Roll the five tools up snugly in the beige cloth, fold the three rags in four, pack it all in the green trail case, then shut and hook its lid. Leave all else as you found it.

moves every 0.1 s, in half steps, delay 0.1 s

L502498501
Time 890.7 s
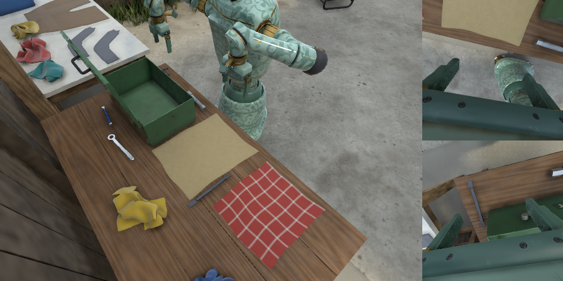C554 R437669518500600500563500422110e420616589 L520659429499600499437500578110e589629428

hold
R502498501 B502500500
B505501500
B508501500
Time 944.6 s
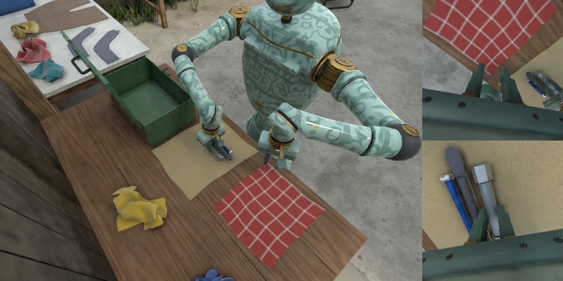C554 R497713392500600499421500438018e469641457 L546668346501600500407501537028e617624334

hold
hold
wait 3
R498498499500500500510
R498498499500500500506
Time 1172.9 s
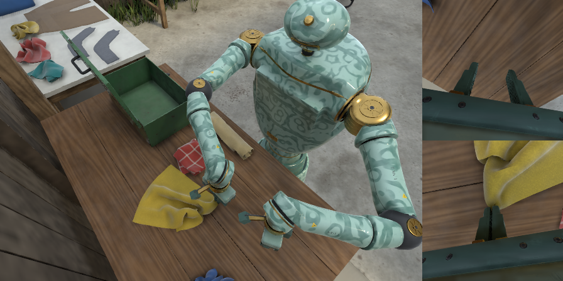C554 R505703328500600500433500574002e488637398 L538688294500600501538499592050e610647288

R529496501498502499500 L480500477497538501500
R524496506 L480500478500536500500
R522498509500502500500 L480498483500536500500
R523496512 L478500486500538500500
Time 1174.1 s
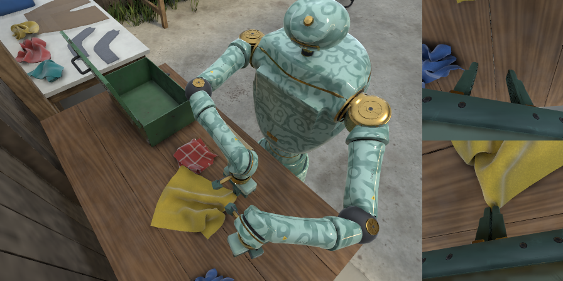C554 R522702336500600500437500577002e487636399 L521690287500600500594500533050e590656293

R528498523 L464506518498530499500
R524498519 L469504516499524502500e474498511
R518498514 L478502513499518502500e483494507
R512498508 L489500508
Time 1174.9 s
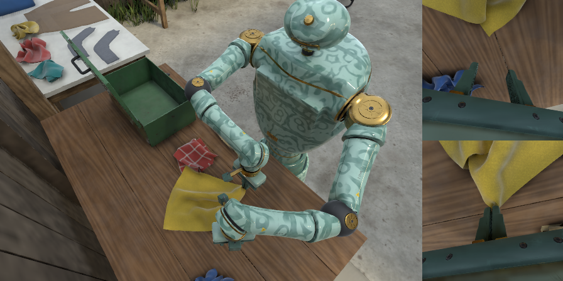C554 R529701341500600500437500578002e486636399 L511691292500600500600500507050e581657297

L490524529500486500500
L485540539500478500500
L483550543500474500500
L485556542500474500500
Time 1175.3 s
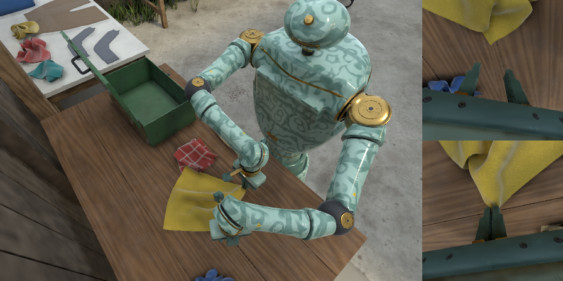C554 R529701341500600500437500578002e486636399 L509696296500600500599500516042e580660299

L491556536500476500500
L495548527500482500500
L498536517499488502500
L498518508
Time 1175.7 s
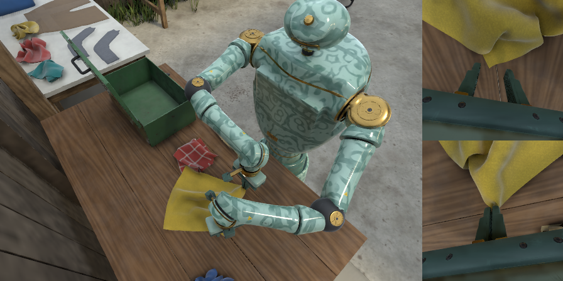C554 R529701341500600500437500578002e486636399 L507708304501600500594499533042e578666303

hold
L500498500500500500500
L502498501
hold
L500504500
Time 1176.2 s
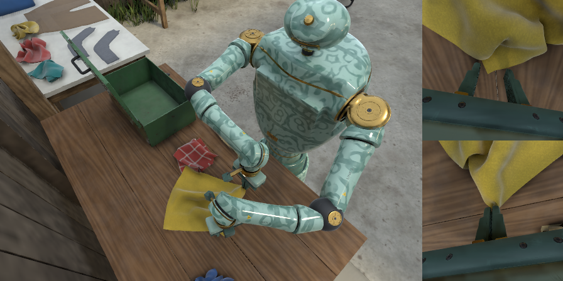C554 R529701341500600500437500578002e486636399 L506711305500600500594500535042e578667304

L501510498
L501512498
L500510500
L500506500
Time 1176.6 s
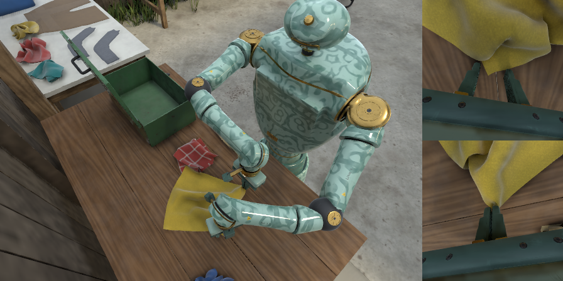C554 R529701341500600500437500578002e486636399 L506713304500600500594500535042e579668304

hold
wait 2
L500500500
L499504502
L501504503
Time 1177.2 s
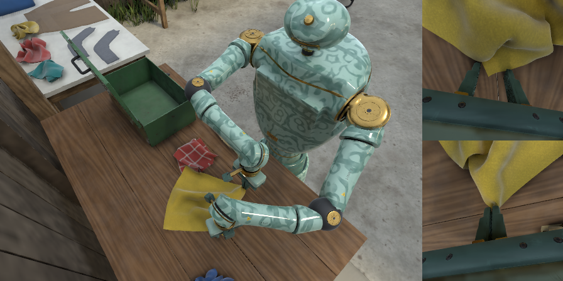C554 R529701341500600500437500578002e486636399 L506713304500600500594500535042e578669304

L502506501500500500492
hold
hold
L500504500
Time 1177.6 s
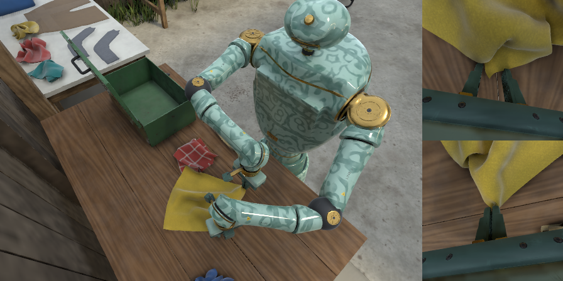C554 R529701341500600500437500578002e486636399 L506714304500600500594500535034e578669304

L502504501500500500493
hold
L500504500500500500493
hold
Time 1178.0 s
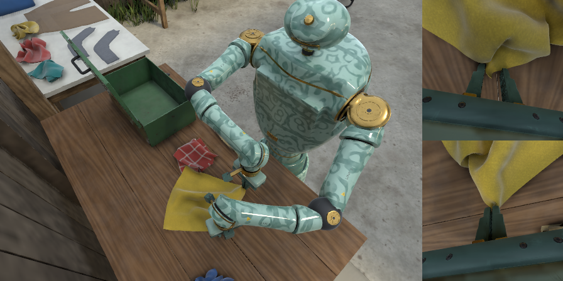C554 R529701341500600500437500578002e486636399 L506714304500600500594500535027e578669304

L500504500500500500493
hold
L502504501497500501493
L502504501497500501493
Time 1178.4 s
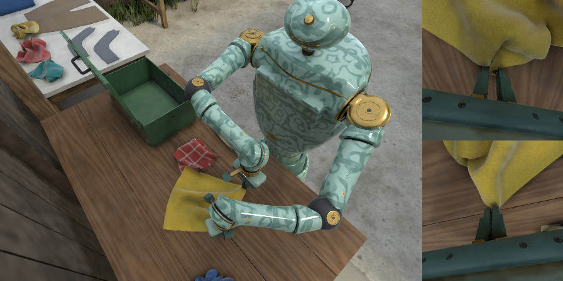C554 R529701341500600500437500578002e486636399 L506714304500600501594499535014e578669304

L502504501500500500495
L502504501500500500495
hold
hold
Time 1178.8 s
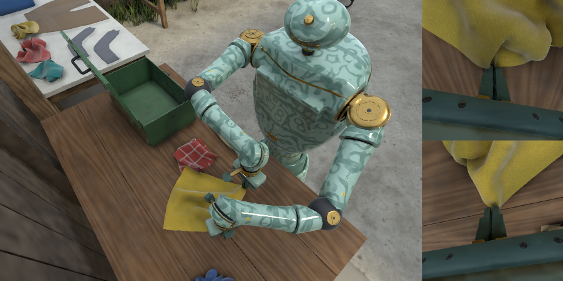C554 R529701341500600500437500578002e486636399 L506714304500600500594500535002e578669304

hold
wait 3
R491484500500496500500 L507488490501492498500
R480466499500492500500 L514470478501484498500
R470450498500488500500 L516450468500478500500
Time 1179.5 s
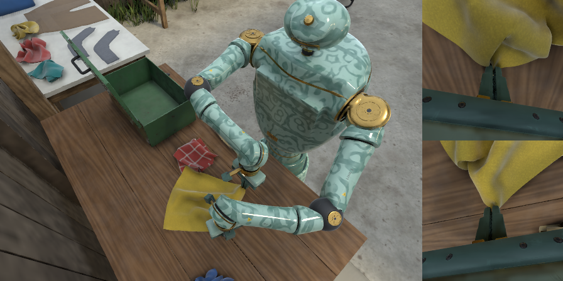C554 R528699341500600500436500577002e486635400 L507712303500600500592499539002e579668304

R462442499502484501500 L521436463500474500500
R459438497502482501500 L523430464500472500500
R458440494500480500500 L525430468500470500500
R454442493500478500500 L526428471498466499500
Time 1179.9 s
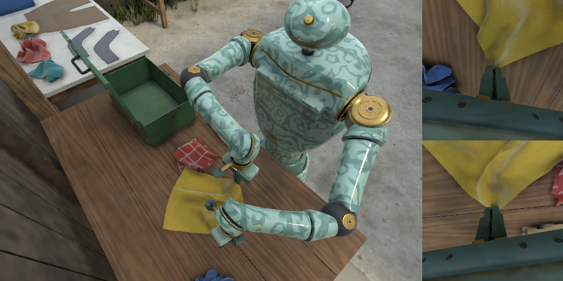C554 R520687340500600500427500568002e483627402 L511699295500600500583500556002e582660298

R451444491500476500500 L528426472498464499500
R451444491500476500500 L528424472501462498500
R451446491500476500500 L529424474501462498500
R453444492500476500500 L525424481500462500500
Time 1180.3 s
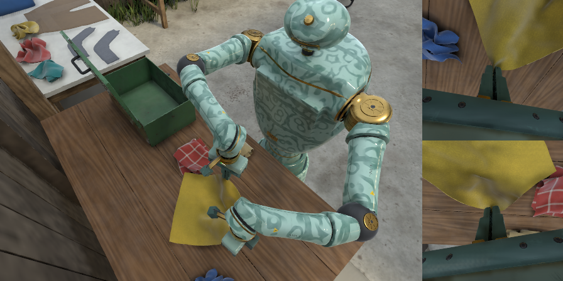C554 R509675338500600500416500554002e482618405 L517683289500600500565500576002e587648292

R454442493500474500500 L522422488500464500500
R458440494500476500500 L515420497500466500500
R463438497500478500500 L512418504500468500500
R468430497499478502500 L511416510500472500500
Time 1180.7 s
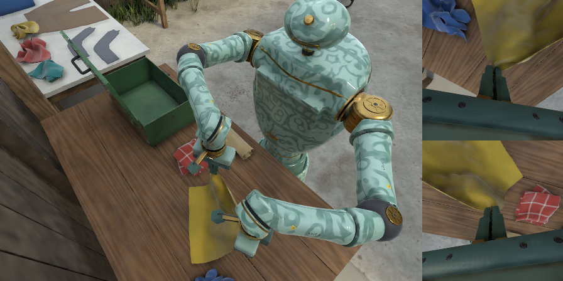C554 R499663336501600500408500538002e483610407 L521666287500600500543500590002e591634289

R471426499499478502500 L514414512500474500500
R476430503502480501500 L520420514501474498500
R481438511502482501500 L522430518501476498500
R491448522500484500500 L524442528500480500500
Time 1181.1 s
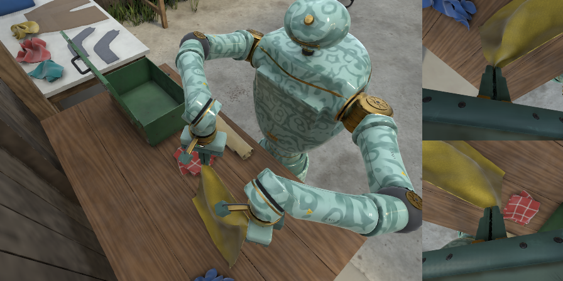C554 R493648337500600501403500524002e486602408 L525649290500600500524500597002e593620290

R502458537500488500500 L528454541500486500500
R514468552500490500500 L529464553500490500500
R522476558500492500500 L528472559500492500500
R522484554500494500500 L524482555501494498500
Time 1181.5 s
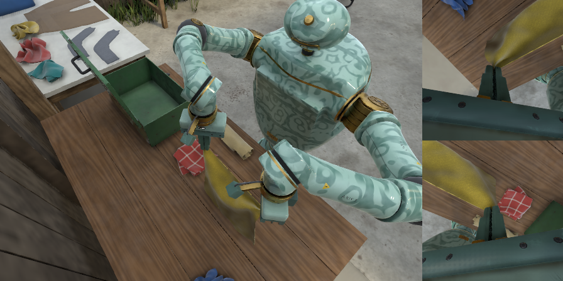C554 R495640345500600500401500515002e484595415 L531640299500600500514500599002e598610291

R519490546503494499500e478500534 L521490542501496498500
R511496526e488502519 L512496524
R504500509
hold
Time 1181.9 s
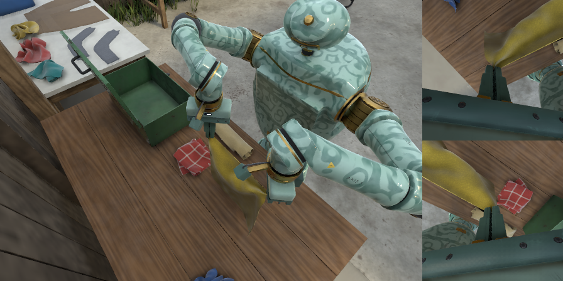C554 R498638352500600500401500512002e479594422 L534638307500600500511500599002e601607291

hold
hold
hold
hold
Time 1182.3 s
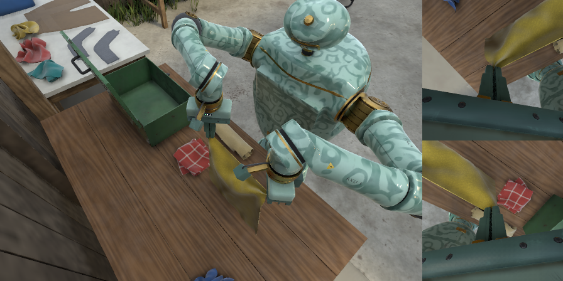C554 R498638352500600501401500512002e480594422 L534638306501600500511500599002e601607291

hold
hold
hold
hold
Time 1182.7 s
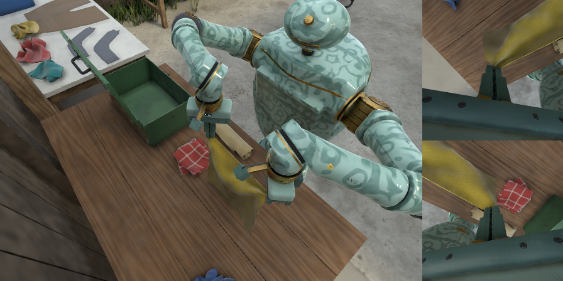C554 R498638352500600501401500512002e480594422 L534638306501600500511499599002e601607291

hold
hold
hold
hold
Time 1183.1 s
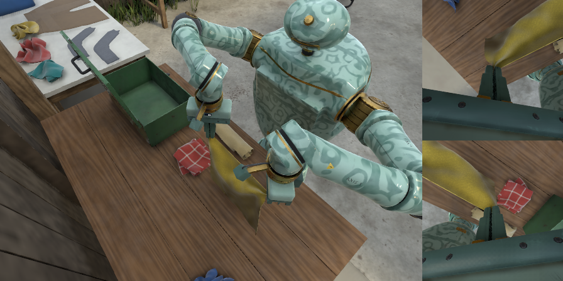C554 R498638352500600501401500512002e480594422 L534638306501600500511500599002e601607291

hold
hold
hold
hold
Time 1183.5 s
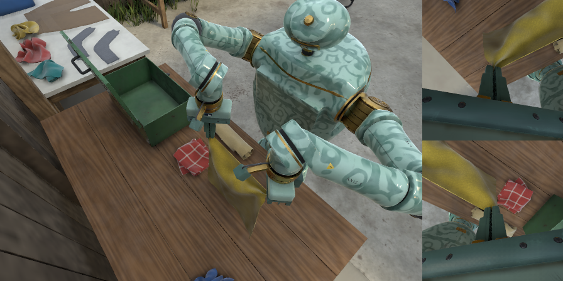C554 R498638352500600501401500512002e480594422 L534638306501600500511500599002e601607291

hold
hold
hold
hold
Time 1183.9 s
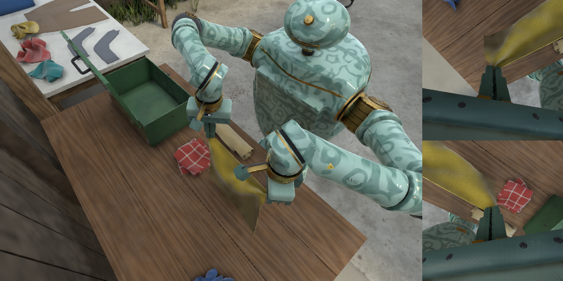C554 R498638352500600501401500512002e480594422 L534638306501600500511500599002e601607291

hold
hold
hold
hold
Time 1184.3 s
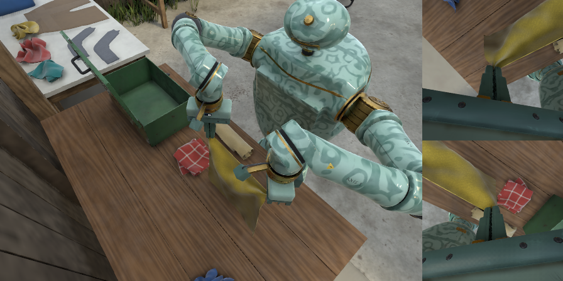C554 R498638352500600501401500512002e480594422 L534638306501600500511500599002e601607291

hold
hold
hold
hold
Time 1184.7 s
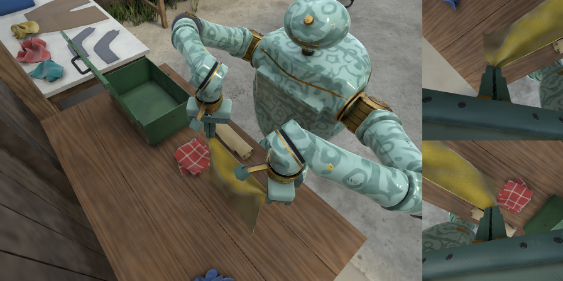C554 R498638352500600501401500512002e480594422 L534638306501600500511500599002e601607291

hold
hold
hold
R503498504 L504498502
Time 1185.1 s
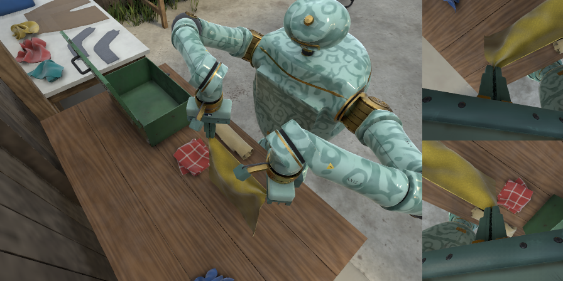C554 R498638352500600501401500512002e480594422 L534638306501600500511500599002e601607291

R511498510 L512498508
R522500518 L522500518
R534502526 L533500528
R542504532 L541502534
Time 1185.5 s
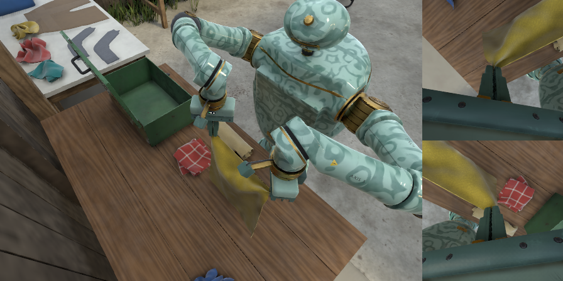C554 R501638355500600500401500512002e479594423 L537639309500600500511500599002e603606291

R543506535500500500500 L543502535500498500500e538488501
R541508534 L541504534e538484504
R541510534 L541506534500500500500e540484505
R542512532500498500500 L541508534e536488505
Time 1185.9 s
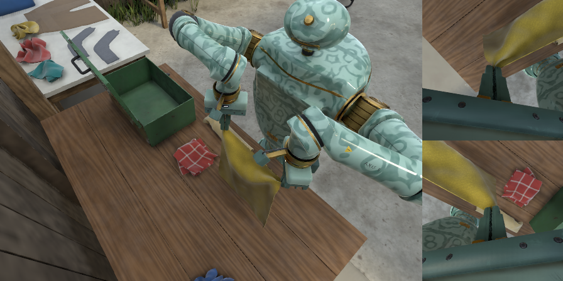C554 R510640362499600500401500512002e477594426 L546640316500600500511500599002e611604291

R544518533 L543514535e533498501
R542524532 L541522534e528506498
R525532522501500498500 L527530523
R506536505 L509536509
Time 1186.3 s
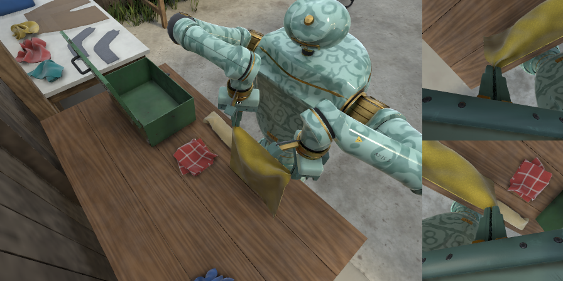C554 R518644369499600499401499511002e475596427 L554644323500600500511500599002e618604291

R487542491 L490542493
R476542481 L476542481
R470534476 L470534476
R466522474 L467524472
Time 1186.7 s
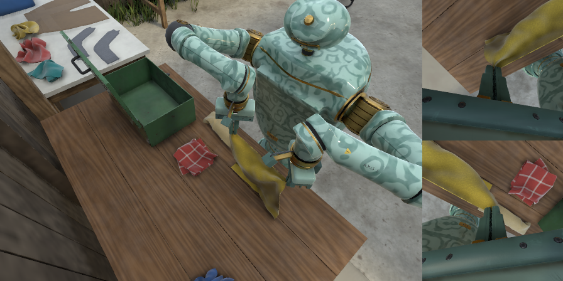C554 R515653366500600500401500511002e473602426 L551653321501600500511500599002e617609290

R461516471 L463516470
R458514468 L460514468
R458516468 L461516467
R459516470 L461518467
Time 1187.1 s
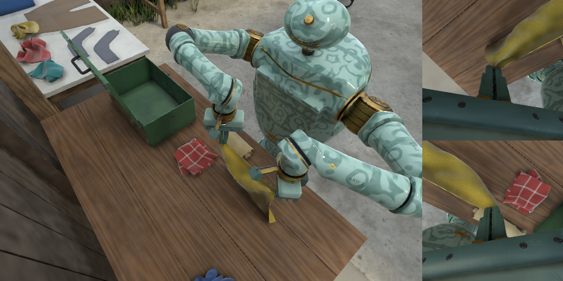C554 R507657359500600500401500511002e473604424 L543657314501600500511500599002e611612289

R463520472 L463520470
R466524474 L467524472
R468530475 L469530473
R468534475 L469534473
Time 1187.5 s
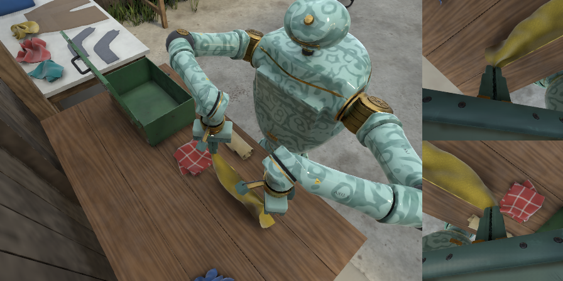C554 R499662353500600500401500511002e473607422 L535662308501600501511499599002e605615288

R468536475 L468536475
R469536477 L470536476
R471534478 L472536477
R472534477499500502500 L472536477
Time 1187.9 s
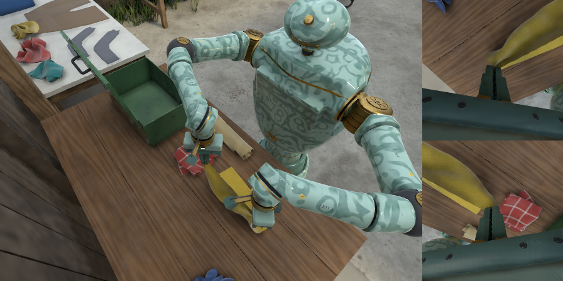C554 R492670348500600500401500511002e473612419 L529670302501600501511499599002e600620288

R470536476 L472536475
R471538478 L472536475
R473534482 L475532478
R477530484 L478530482
